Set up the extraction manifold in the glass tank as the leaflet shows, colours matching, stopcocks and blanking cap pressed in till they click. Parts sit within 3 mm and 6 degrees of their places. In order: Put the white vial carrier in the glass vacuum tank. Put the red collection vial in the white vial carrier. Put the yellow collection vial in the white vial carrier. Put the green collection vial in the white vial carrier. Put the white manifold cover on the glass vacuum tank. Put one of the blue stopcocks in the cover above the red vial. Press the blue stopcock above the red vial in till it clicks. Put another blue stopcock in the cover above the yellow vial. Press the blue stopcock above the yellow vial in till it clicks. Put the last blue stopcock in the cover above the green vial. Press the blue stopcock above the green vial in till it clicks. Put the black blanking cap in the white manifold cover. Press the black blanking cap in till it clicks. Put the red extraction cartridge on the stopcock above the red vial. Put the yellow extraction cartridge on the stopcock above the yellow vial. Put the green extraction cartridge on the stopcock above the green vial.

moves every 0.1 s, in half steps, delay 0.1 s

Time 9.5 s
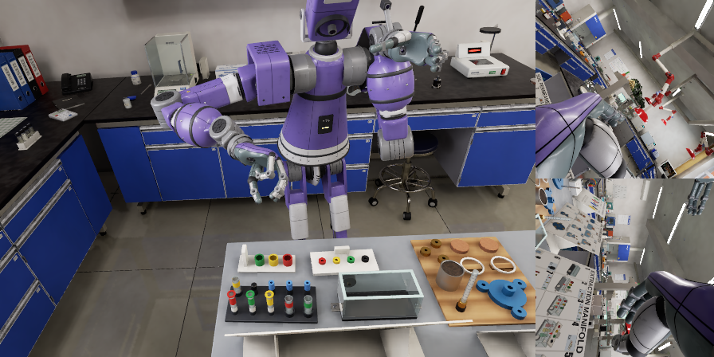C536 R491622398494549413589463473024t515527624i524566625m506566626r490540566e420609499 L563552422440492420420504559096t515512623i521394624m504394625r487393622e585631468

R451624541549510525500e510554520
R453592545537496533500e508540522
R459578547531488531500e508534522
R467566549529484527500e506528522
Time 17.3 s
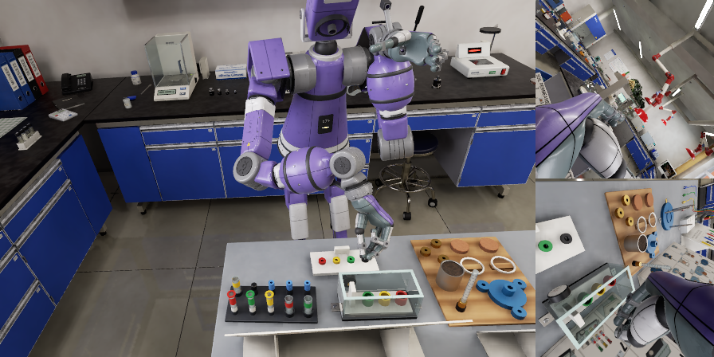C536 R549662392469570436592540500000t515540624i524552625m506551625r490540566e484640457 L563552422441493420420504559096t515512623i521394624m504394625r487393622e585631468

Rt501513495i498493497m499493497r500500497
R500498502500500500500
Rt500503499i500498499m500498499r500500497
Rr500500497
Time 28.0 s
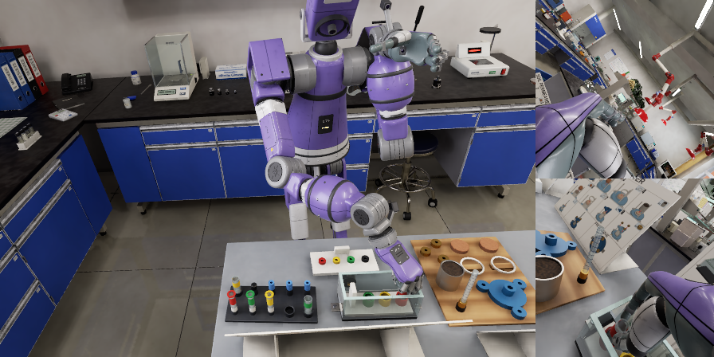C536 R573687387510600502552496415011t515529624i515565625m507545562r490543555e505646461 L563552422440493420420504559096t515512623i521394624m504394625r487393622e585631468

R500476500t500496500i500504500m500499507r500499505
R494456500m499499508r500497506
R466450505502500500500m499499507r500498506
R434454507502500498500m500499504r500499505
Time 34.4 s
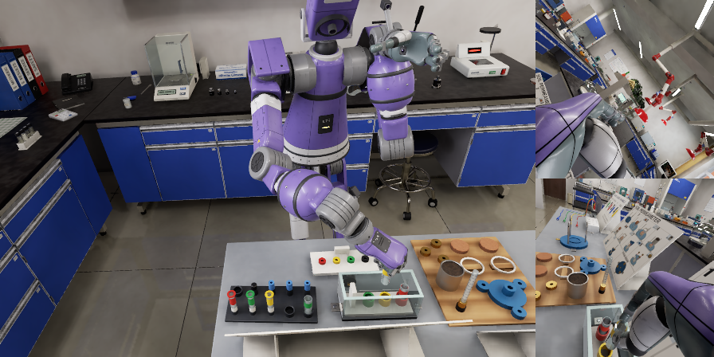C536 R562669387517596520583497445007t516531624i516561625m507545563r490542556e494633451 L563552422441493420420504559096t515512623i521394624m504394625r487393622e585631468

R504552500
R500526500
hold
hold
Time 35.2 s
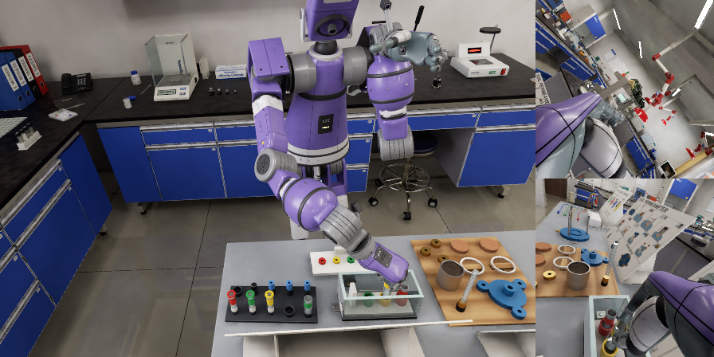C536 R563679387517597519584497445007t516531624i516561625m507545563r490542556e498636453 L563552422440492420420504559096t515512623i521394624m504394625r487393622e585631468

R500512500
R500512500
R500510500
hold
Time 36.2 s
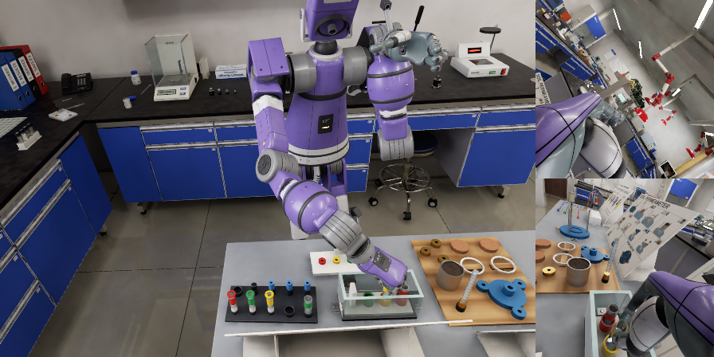C536 R563682387517597519583497445007t516531624i516561625m507545563r490542556e499636453 L563552422440492420420504559096t515512623i521394624m504394625r487393622e585631468

R500518500t501508498i501492498r500501500
R500514500t500503499i500497499r500501500
R500508500t500499500i500501500r500499500
Rt500498500i500501500r500499500
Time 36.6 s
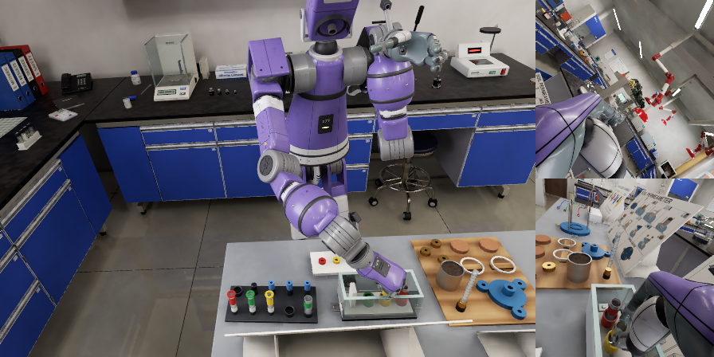C536 R563686387517597520583497445007t516531624i516562626m507545563r490543556e500637454 L563552422440493420420504559096t515512623i521394624m504394625r487393622e585631468

Rt500498500i500502500
Rt500498500i500502500
Rt500498500i500502500
R500498500t500498500i500503500m500499503r500499503
R500482500t500497500i500505500m500499507r500499505
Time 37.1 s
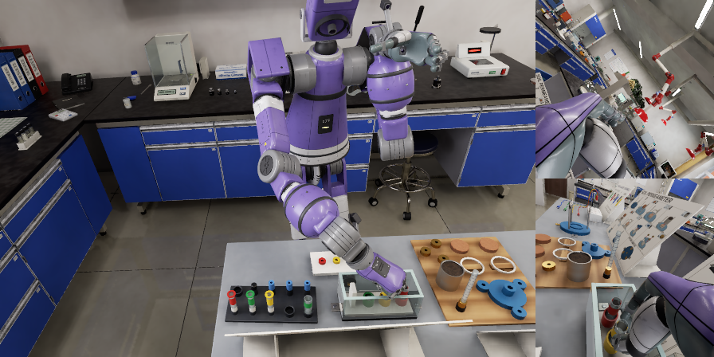C536 R563686387517597519583497445012t516528624i516565626m507545563r490542556e500637454 L563552422440493420420504559096t515512623i521394624m504394625r487393622e585631468

R494466500500502500500i499504500m500498507r500500506
R468464497500510500500m499500506r500499506
R436472495502516500500m499500505r500499505
R414478494502520502500m500500502
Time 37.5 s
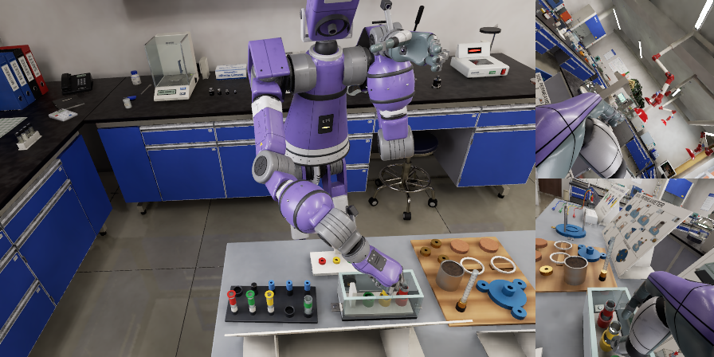C536 R558680386517597519581497441016t516525624i515569626m506543571r490541563e496638454 L564552422440492420420504559096t515512623i521394624m504394625r487393622e585631468

R410482494502522502500m500500502r500500502
R408486494502524500500
R408486494502524500500
R408488494502524502500
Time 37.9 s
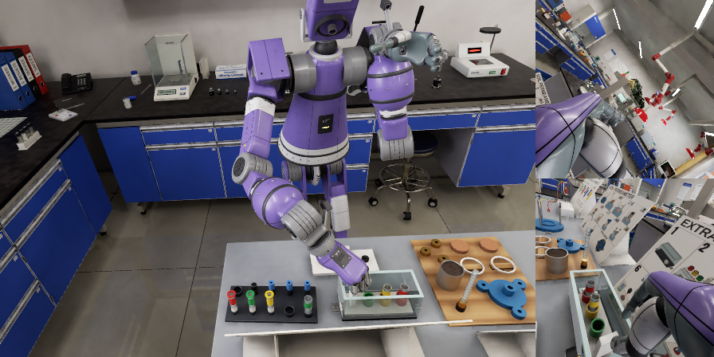C536 R538676385520597516569498428016t516525624i515569626m506543573r490540566e481641458 L563552422440492420420504560096t515512623i521394624m504394625r487393622e585631468

R410492494502524502500m500500501
R414500496502522502500
R422506496502520500500
R444516495502514500500
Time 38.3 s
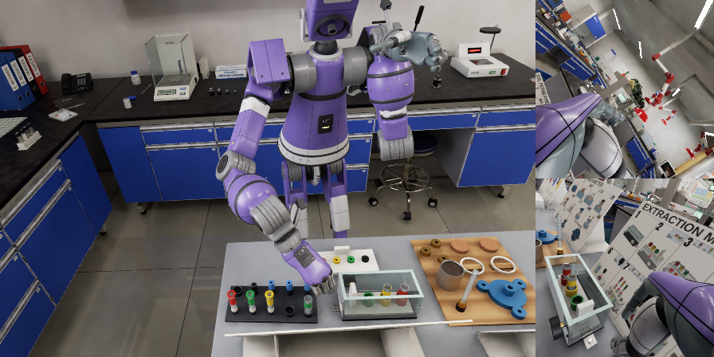C536 R519675384521597514556500417016t516525624i515569626m506543574r490540566e468642463 L563552422440492420420504560096t515512623i521394624m504394625r487393622e585631468

R468522497502508502500
R486516498
R496504500
hold
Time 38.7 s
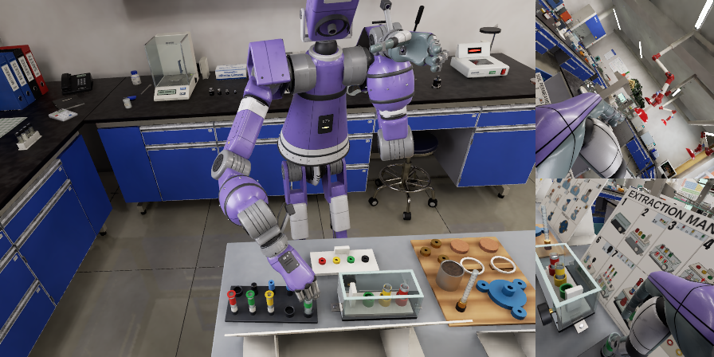C536 R513678383522597514551501414016t516525624i515569626m506543574r490540566e465643465 L563552422440493420420504559096t515512623i521394624m504394625r487393622e585631468

hold
R502520500
R502540500
R502544502500500498500
R500536500t500501501i500496500
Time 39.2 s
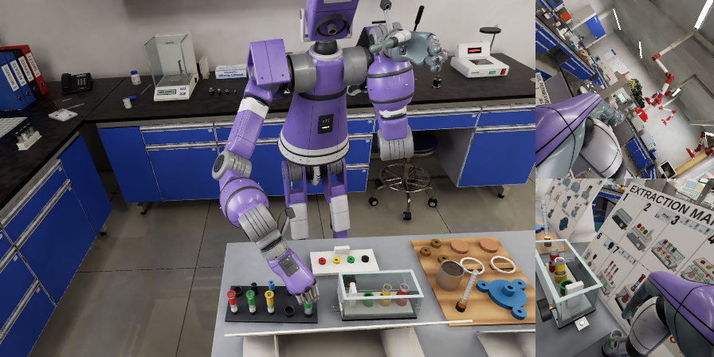C536 R513683383522597514551501414016t516525624i515569626m506543574r490540566e465644466 L563552422440493420420504559096t515512623i521394624m504394625r487393622e585631468

R498526500t499504501i500494500
R500512500i500494500
Rt499506500i500494500
R500502500t500506500i500494500
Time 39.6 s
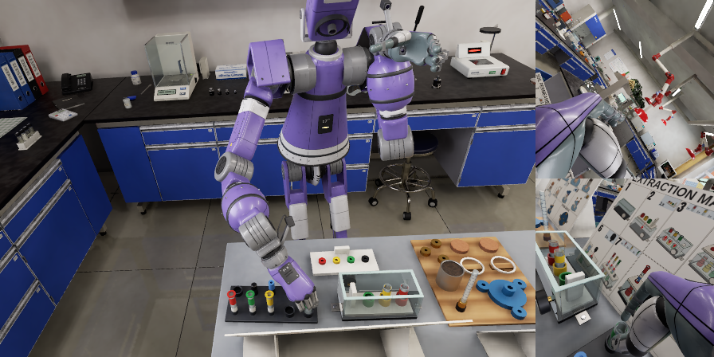C536 R513688383523596514551500414011t515528625i515565626m506543574r490540566e467646467 L563552422440493420420504559096t515512623i521394624m504394625r487393622e585631468

Rt500506500i500494500
Rt501504499i501495499
Rt501508497i501492497m500500498r500500498
Rt501513495i502488495m500500497r500500497
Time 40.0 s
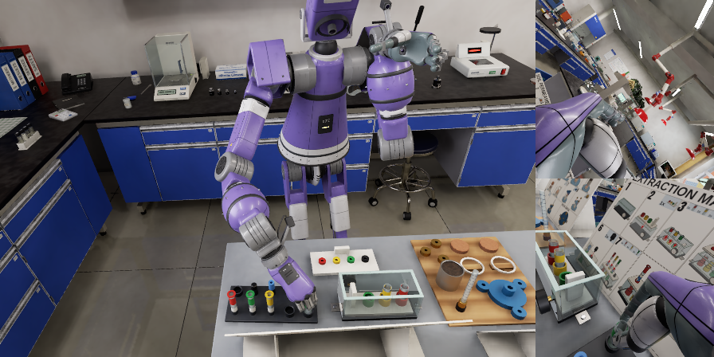C536 R513688383523596513551500414007t515530626i515562627m506543574r490540566e467646467 L563552422440492420420504559096t515512623i521394624m504394625r487393622e585631468

hold
Rt501514496i502488496m500500497r500500497
R500496500m500500497r500500497
R500478500m500500497e488490496
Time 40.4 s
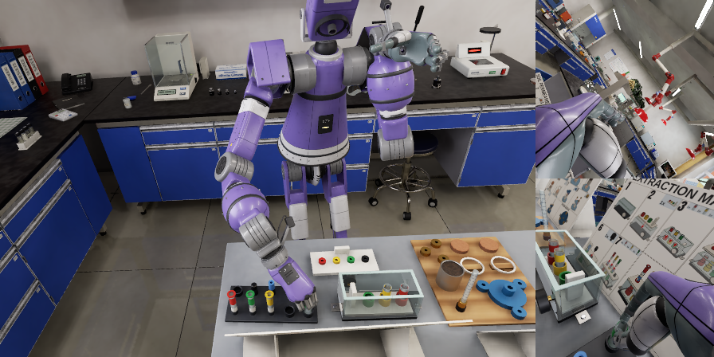C536 R513689383523596514551500414006t515531624i515561625m506543571r490540563e467646467 L563552422440493420420504559096t515512623i521394624m504394625r487393622e585631468

R502454500m500500497r500500497
R508430500500498500500
R522416502500492500500i502487496m500500497r500501497
R550420505498484500500
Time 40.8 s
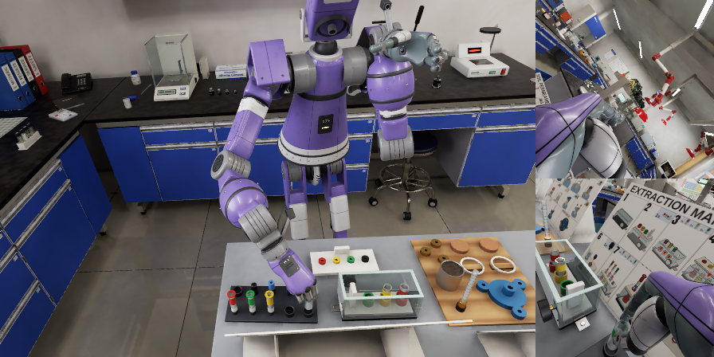C536 R514680383522597513551500414006t515531624i515561625m506544568r490541559e464643466 L563552422440493420420504559096t515512623i521394624m504394625r487393622e585631468

R580438508498474498500m500500497r500501498
R598460508500468498500
R604472508500466498500
R608484510500466498500m500501498r500501499
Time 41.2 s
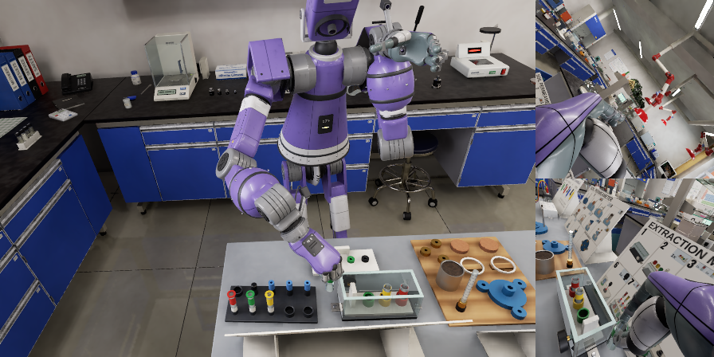C536 R529666385520597516566499424006t515531624i515561626m507544565r490542557e471638459 L563552422440492420420504559096t515512623i521394624m504394625r487393622e585631468

R600500510498468498500
R580534508498474498500
R548564505498484498500
R520566502
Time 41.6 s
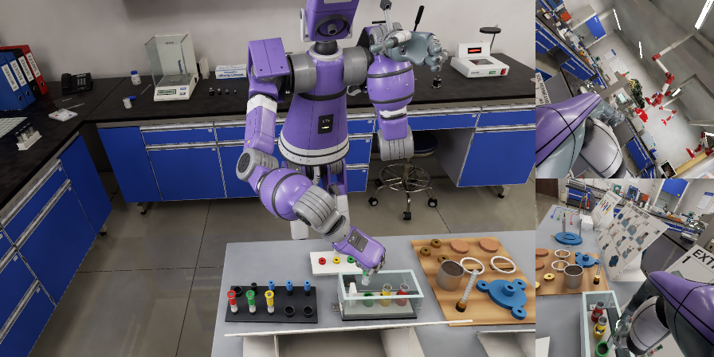C536 R550667387517596520581497442006t515531624i515561626m507545563r490543556e486635453 L563552422441492420420504559096t515512623i521394624m504394625r487393622e585631468

R504552500
R500528500
hold
hold
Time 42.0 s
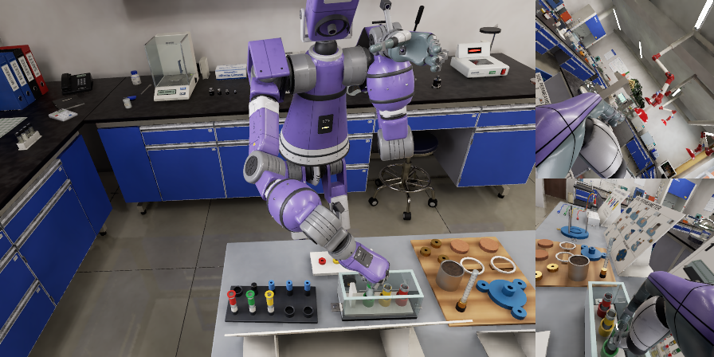C536 R552678387517596520583497444006t515531624i515561626m507545563r490543556e490638454 L563552422440493420420504559096t515512623i521394624m504394625r487393622e585631468

hold
R498506500
R498510500
R500512502
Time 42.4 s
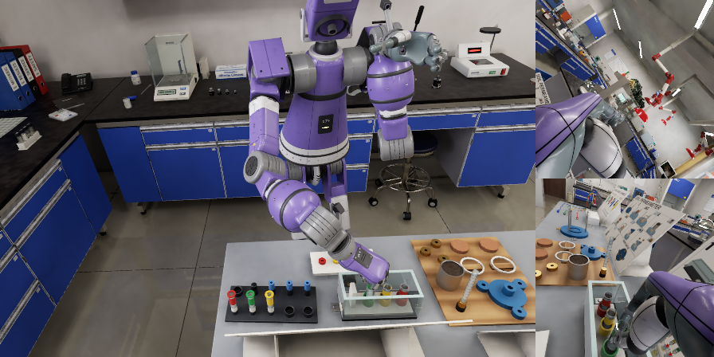C536 R552679387517596520583496444006t515531624i515561626m507545563r490543556e490638454 L563552422440492420420504559096t515512623i521394624m504394625r487393622e585631468

R500510502
R500512500
R500512500
hold
